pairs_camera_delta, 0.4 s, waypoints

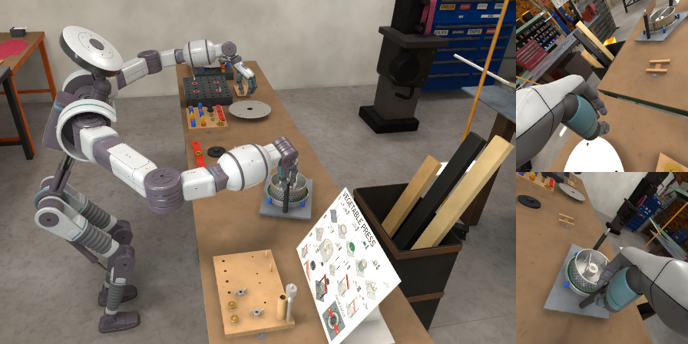R 115 48 1709, 0 83 56, 38 -51 77, 16, tips 21 40 153, 30 76 154, 5 77 154. L -71 -459 2395, -2 84 55, -89 -26 36, 16, tips 21 -40 153, 30 -76 155, 6 -76 155. Base. Camera 1107, 3 -84 -54

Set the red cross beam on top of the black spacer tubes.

R: position x=+0 y=-1 z=+0 grip=+14 thumb thumb_x=+0 thumb_y=-7 thumb_z=+0 index index_x=+0 index_y=+7 index_z=+0 middle middle_x=+0 middle_y=+7 middle_z=+0 | L: position x=+0 y=+0 z=+0 thumb thumb_x=+0 thumb_y=+0 thumb_z=+0 index index_x=+0 index_y=+0 index_z=+0 middle middle_x=+0 middle_y=-1 middle_z=-1 | base forward=+0 left=+0 turn_left=+0.0
